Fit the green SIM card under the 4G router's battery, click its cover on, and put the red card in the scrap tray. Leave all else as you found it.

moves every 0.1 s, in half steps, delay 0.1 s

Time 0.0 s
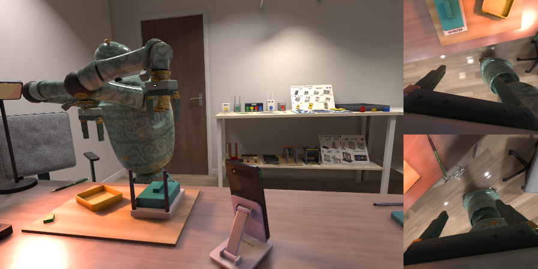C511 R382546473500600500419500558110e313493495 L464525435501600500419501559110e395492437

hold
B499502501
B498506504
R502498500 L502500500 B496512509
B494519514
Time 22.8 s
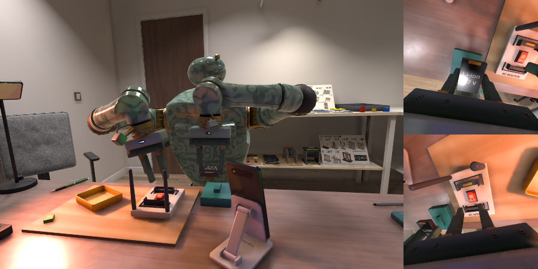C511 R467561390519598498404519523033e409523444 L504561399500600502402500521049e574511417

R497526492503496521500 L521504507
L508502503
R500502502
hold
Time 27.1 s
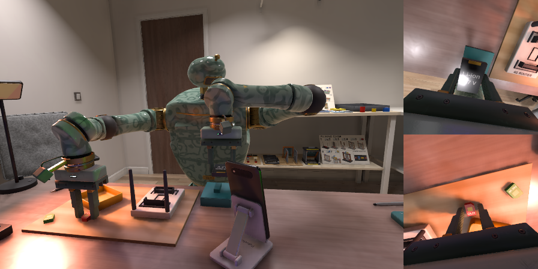C511 R423577374499600501402499519033e408529445 L510562401500600502402500521049e580511418

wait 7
R500496502
hold
hold
hold
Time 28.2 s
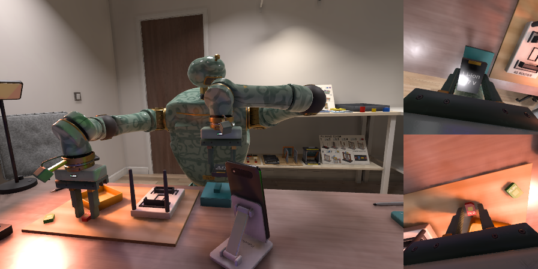C511 R423576374499600501402499519033e408529445 L510562401500600502402500521049e580511418

R500478502
R494460501500496500500
R471462502500478500500
R447478501500462500500
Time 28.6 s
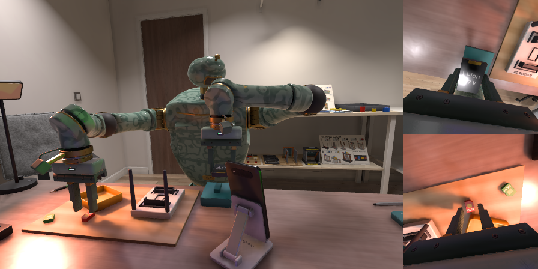C511 R422571374499600501401499515033e408527444 L510562401500600502402500521049e580511418

R439490500500456500500
R443496501500454500500
R443498501500454502500
R441500500498456502500
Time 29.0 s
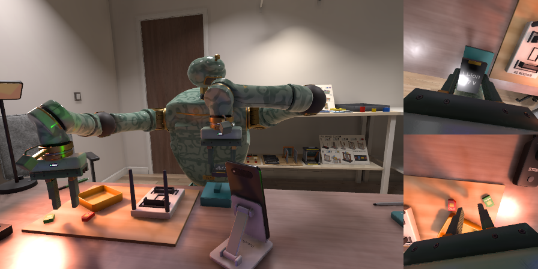C511 R409569374499600501402499482033e406527445 L510562401500600502402500521049e580511418

R449502501498464500500
R462504501500476500500
R480502499500488502500
R494500501
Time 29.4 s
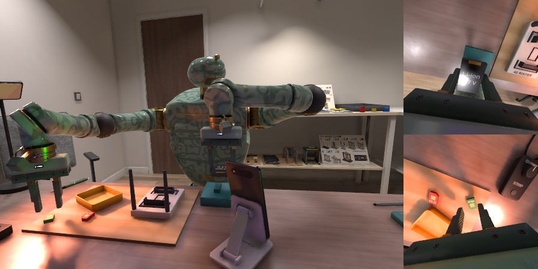C511 R400570374499600501408499460033e406527446 L510562401500600502402500521049e580511418

hold
R500498502500500500500
hold
hold
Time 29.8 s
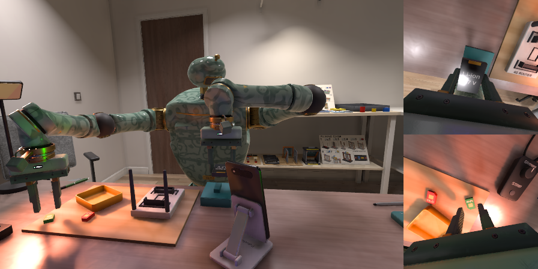C511 R399570374498600501409499459033e405527446 L510562401500600502402500521049e580511418

R502516500
R502534498500498500500
R500528498
R500512500
